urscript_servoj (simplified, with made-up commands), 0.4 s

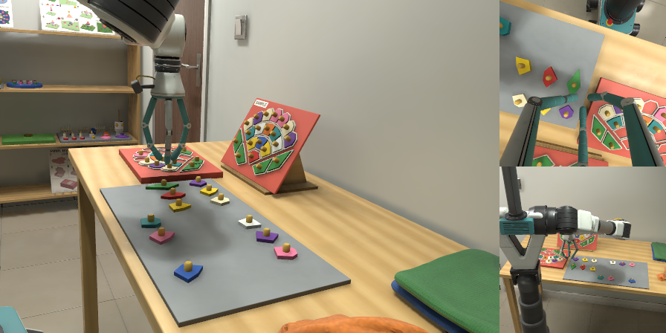R joints 51 53 -76 123 60 -87 4, 448 -202 856, 0 0 -100, 44 90 0, 22, tips 0 -17 200, 15 9 199, -15 9 199. Torso joints 449. Base. Camera -68 -1098 1125, 63 73 -26, 76 -64 6
servoj([0.8817, 0.9239, -1.3241, 2.1499, 1.0496, -1.5269, 0.0688])
rq_move(223)
set_thumb([0.000, -0.017, 0.200])
set_index([0.015, 0.009, 0.199])
set_middle([-0.015, 0.009, 0.199])
set_torso([0.449])
set_base([0.000, 0.000, 0.0000])

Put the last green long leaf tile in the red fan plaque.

servoj([0.8151, 0.9847, -1.3451, 2.1605, 0.9953, -1.4590, 0.0440])
set_index([0.014, 0.009, 0.199])
